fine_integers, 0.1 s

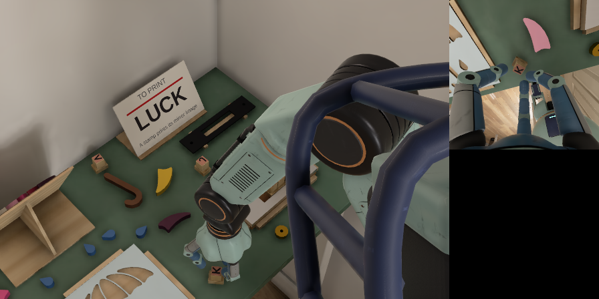R 359 88 64, 1 1 -100, -72 -70 -1, 26, tips 0 -39 146, 10 6 146, -10 6 147. Camera -45 441 1152, 45 -39 -80, -65 -76 1
35853,8753,6400,-28847,12211,-90,2614,0,-3937,14637,1006,615,14641,-1028,629,14652

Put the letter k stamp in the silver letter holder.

35822,8718,5100,-28831,12217,-95,2600,0,-3971,14635,1048,625,14635,-1064,684,14653
